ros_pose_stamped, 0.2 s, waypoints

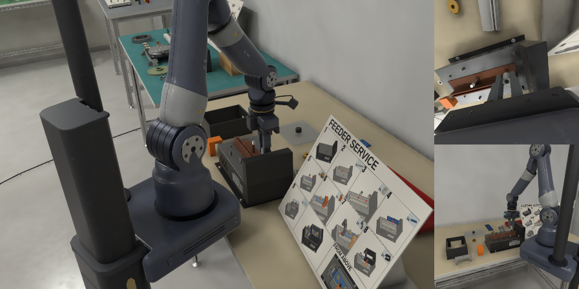R 360 12 978, 0 0 -100, -39 -92 0, 17. Base. Camera -449 -792 1629, 54 69 -48, 75 -66 -10
pose: {position: {x: 0.3601, y: 0.0115, z: 0.9778}, orientation: {x: -0.980, y: 0.200, z: -0.002, w: 0.002}}
gripper: {position: 0.0167}
base: {forward: 0.0000, left: 0.0000, turn_left: 0.000}

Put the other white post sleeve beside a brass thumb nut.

pose: {position: {x: 0.3663, y: 0.0149, z: 0.9975}, orientation: {x: -0.980, y: 0.201, z: -0.002, w: 0.001}}
gripper: {position: 0.0000}
base: {forward: 0.0000, left: 0.0001, turn_left: 0.000}
